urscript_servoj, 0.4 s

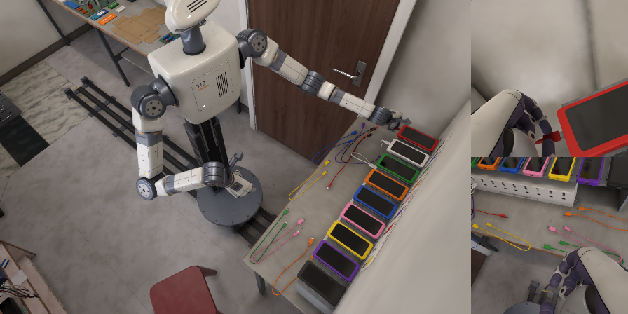R joints 15 27 -27 126 52 -96 55, 363 -65 1060, -50 44 -74, 86 21 -46, 11, tips 17 29 107, 17 66 108, 6 43 74, -10 40 66, -22 39 60. L joints 27 37 -4 50 -11 -67 103, 541 685 921, 28 18 -94, 27 -96 -10, 0, tips 15 -38 106, 18 -59 110, 6 -45 62, -10 -43 56, -22 -42 51. Torso joints 880. Base. Camera 863 -348 2104, -49 25 -84, 59 80 -10
servoj([0.2600, 0.4773, -0.4702, 2.2070, 0.9127, -1.6822, 0.9526]) # right
rq_move(226) # right
set_thumb([0.017, 0.029, 0.107]) # right
set_index([0.017, 0.066, 0.108]) # right
set_middle([0.006, 0.043, 0.074]) # right
set_ring([-0.010, 0.040, 0.066]) # right
set_little([-0.022, 0.039, 0.060]) # right
servoj([0.4727, 0.6444, -0.0649, 0.8805, -0.1860, -1.1709, 1.8029]) # left
rq_move(255) # left
set_thumb([0.015, -0.038, 0.106]) # left
set_index([0.018, -0.059, 0.110]) # left
set_middle([0.006, -0.045, 0.062]) # left
set_ring([-0.010, -0.043, 0.056]) # left
set_little([-0.022, -0.042, 0.051]) # left
set_torso([0.880])
set_base([0.000, 0.000, 0.0000])

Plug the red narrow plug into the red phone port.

servoj([0.2647, 0.4739, -0.4726, 2.1994, 0.9124, -1.6827, 0.9515]) # right
rq_move(225) # right
set_index([0.018, 0.066, 0.108]) # right
set_middle([0.006, 0.043, 0.075]) # right
set_little([-0.021, 0.039, 0.060]) # right
servoj([0.5317, 0.6112, -0.1142, 0.8016, -0.2956, -1.1797, 1.8913]) # left
set_thumb([0.023, -0.065, 0.085]) # left
set_index([0.026, -0.028, 0.081]) # left
set_base([0.000, 0.000, -0.0002])
